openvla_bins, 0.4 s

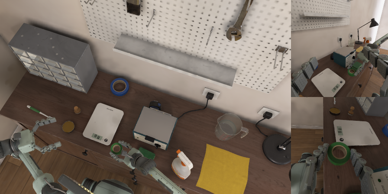R -146 270 1367, -65 -19 74, 60 -73 34, 60. L -378 147 1137, 93 -29 21, 36 74 -57, 116. Camera 1442, 0 -42 -91

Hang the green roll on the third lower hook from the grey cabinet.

128 116 103 128 128 128 101 128 116 103 128 128 128 255
